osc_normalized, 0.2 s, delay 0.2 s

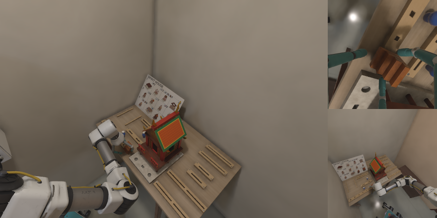R 549 -151 44, 26 -11 -96, 89 -36 28, 69, tips 0 -41 200, 36 20 200, -36 21 200. Base. Camera 69 -596 1037, 67 27 -69, 44 -90 7

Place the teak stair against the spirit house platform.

[0.000, 0.000, 0.000, 0.000, 0.000, 0.000, 0.21, 0.000, 0.010, 0.000, -0.010, -0.003, 0.000, 0.011, -0.003, 0.000, 0.000, 0.000, 0.000]
